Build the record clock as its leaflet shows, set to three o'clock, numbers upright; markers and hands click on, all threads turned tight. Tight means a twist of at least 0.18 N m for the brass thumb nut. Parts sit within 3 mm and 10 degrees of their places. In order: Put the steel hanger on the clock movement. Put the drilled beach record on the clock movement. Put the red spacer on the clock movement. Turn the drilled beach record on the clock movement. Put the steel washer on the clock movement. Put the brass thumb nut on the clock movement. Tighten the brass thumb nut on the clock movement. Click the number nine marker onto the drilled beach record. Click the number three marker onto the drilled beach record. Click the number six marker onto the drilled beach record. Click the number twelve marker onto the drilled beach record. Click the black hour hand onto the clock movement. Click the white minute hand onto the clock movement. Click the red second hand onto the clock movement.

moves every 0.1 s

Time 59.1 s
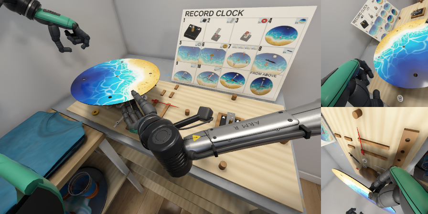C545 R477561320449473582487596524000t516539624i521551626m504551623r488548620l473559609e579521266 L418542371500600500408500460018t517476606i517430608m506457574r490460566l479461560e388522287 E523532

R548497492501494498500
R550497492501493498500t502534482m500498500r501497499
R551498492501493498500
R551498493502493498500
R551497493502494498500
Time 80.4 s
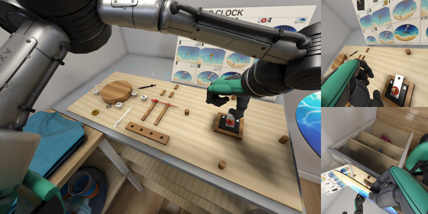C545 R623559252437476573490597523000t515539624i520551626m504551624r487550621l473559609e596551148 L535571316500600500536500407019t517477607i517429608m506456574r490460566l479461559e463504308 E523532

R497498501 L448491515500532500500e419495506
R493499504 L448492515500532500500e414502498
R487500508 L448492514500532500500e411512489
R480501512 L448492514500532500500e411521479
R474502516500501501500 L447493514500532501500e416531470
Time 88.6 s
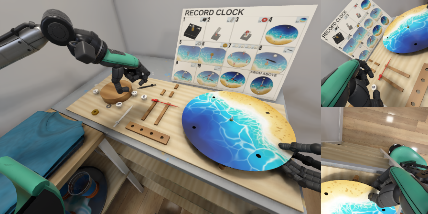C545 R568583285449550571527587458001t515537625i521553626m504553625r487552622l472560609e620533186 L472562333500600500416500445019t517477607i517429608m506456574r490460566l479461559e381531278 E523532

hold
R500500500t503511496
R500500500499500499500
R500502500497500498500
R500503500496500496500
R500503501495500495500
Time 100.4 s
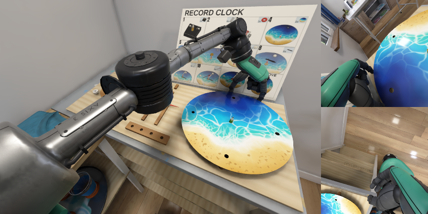C545 R600565248439541568527591470014t515532625i521562626m504562626r488561622l472564609e595548146 L569584341503600504420500560054t512501624i515407626m506456573r490460564l478461558e487535303 E523532

L498500498501500499500
hold
hold
L499500498500501500500
L500500498501501500500
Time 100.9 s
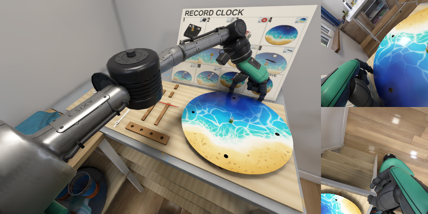C545 R600565248439541568527591470014t515532625i521562626m504562626r488561622l472564609e595548146 L569584341504600505421500561054t511501624i514407626m506456573r490460564l478461558e485535305 E523532

hold
L499499499500500500500
hold
hold
L499495501502499499500
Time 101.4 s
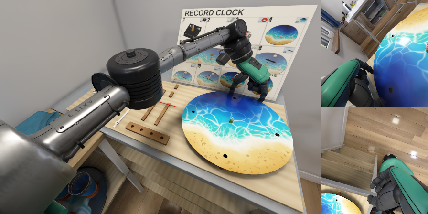C545 R600565248439541568528591470014t515532625i521562626m504562626r488561622l472564609e595548146 L569584340505600505421501562054t511501624i515407626m506456573r490460564l478461558e485535305 E523532

L500490503503498498500t504499501i501499500l501500501
L499485503502497499500t503501501i500498500m500500501r500500501
L498484503501497500500t501503500i500497500r500500502l500500501
L499490501m500500501l500500501
L499497501500499500500
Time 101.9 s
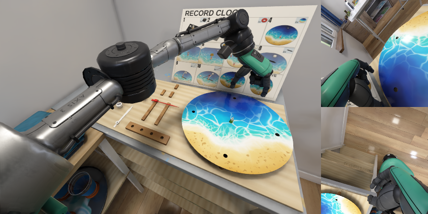C545 R600565248439541568528591470014t515532625i521562626m504562626r488561622l472564609e595548146 L569578342506599509419500559057t515503625i515404626m506456574r490460566l479461559e481532307 E523532

hold
hold
L500489500
L497480500
L482481500
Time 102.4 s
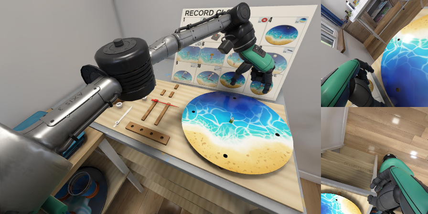C545 R600565248439541568528591470014t515532625i521562626m504562626r488561622l472564609e595548146 L569575342506599509419500559058t515503624i515404626m506456574r490460566l479461560e480530307 E523532

L465489501499501501500e457492518
L454494502e446494517
L449498501e445498515
L447498500498501501500e446500509
L447499500e450501505
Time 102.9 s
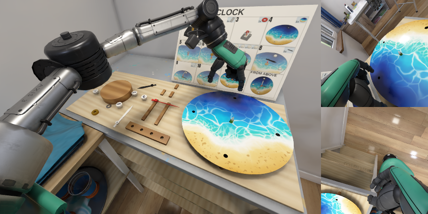C545 R600564248439541568528591470014t515532625i521562626m504562626r488561622l472564609e595548146 L545571342506600508420500560058t515503624i515404626m506456574r490460566l479461560e453528316 E523532

L447500501498501501500e452502501
L447500501498502501500e454502497
L447499501498502501500e457502494
L447499501e459502492
L447500501498501502500e460502489
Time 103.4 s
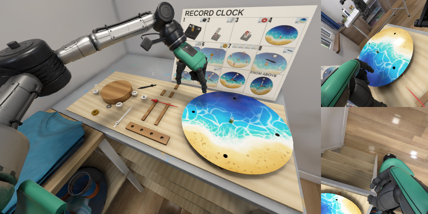C545 R600565248439541568528591470014t515532625i521562626m504562626r488561622l472564609e595548146 L516570343505600506421500561058t515503624i515404626m506456574r490460566l479461560e428529314 E523532

L447501500e464503489
L447500501498501502500e463502485
L447500501e466502484
L447499501499502501500e470502484
L447499501498502501500e471502482
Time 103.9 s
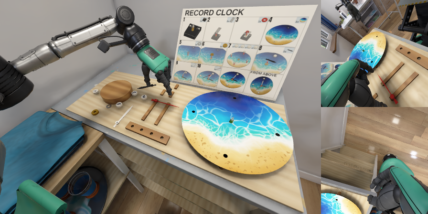C545 R600565248439541568528591470014t515532625i521562626m504562626r488561622l472564609e595548146 L488570343503600504422500563058t515503624i515404626m506456574r490460566l479461560e408530306 E523532

L447500501e473502482
L447500501499501502500e475502481
L447500501499501502500e479502483
L447500501498501502500e480501481
L447500501
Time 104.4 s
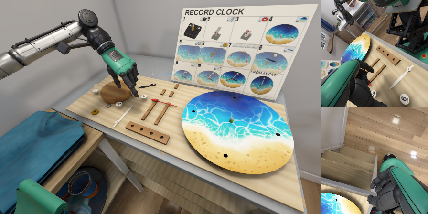C545 R600564248439541568528591470014t515532625i521562626m504562626r488561622l472564609e595548146 L459570344502600502423500564058t515503624i515404626m506456574r490460566l479461560e394531295 E523532

L449500501499502501500
L457505500
L466509501499501501500
L476512501
L485512500
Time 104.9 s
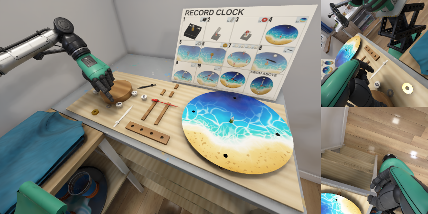C545 R600564248439541568528591470014t515532625i521562626m504562626r488561622l472564609e595548146 L438573344501600500424501565058t515503624i515404626m506456574r490460566l479461560e388533289 E523532

L492508500500500501500
hold
hold
hold
Lt505497501i500497499m500500501
Lt533478500i502489497m499501515r500501504l500500501
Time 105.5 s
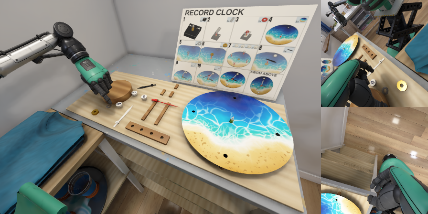C545 R600564248439541568528591470014t515532625i521562626m504562626r488561622l472564609e595548146 L436575344500600500424500565058t516503625i515403626m506456574r490460566l479461560e388533288 E523532

Lt554451487i506469486m498471546r498491534l499499516
Lt550428468i509461477m498419543r493449553l492479540
Lt516421454i509467476m499399512r493405530l483435535
Lt486439461m500427485r495413499l481422508
Lt478467479m501470483l488443485
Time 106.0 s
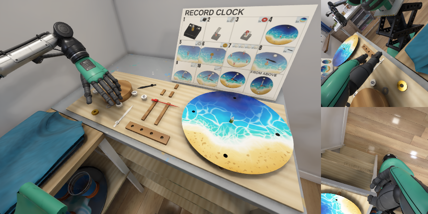C545 R600564248439541568528591470014t515532625i521562626m504562626r488561622l472564609e595548146 L436575344500600500424500565031t565402577i526357598m504355610r483368609l460391597e388533288 E523532

Lt489492497i500501501m500494495l497479487
Lt497506506i494523519m499519511r500506504
Lt495520512i491555530m499567515r502546516l502515510
Lt485533511i492581522m501595483r505587495l510558512
Lt473542502i498571506m503575457r507582457l517577482
